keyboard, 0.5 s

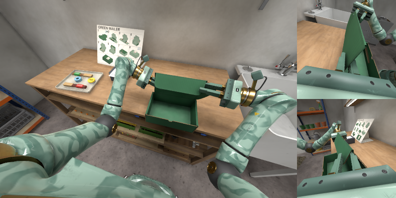R 235 292 310, -84 16 52, 51 -12 85, 24. L 67 350 382, 87 42 -23, -27 4 -96, 11. Base. Head 17 50. Camera 1296, 0 77 64, 100 0 0

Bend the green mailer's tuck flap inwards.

R> d34 r19 s20 k36 e7 j23 z7 L> x6
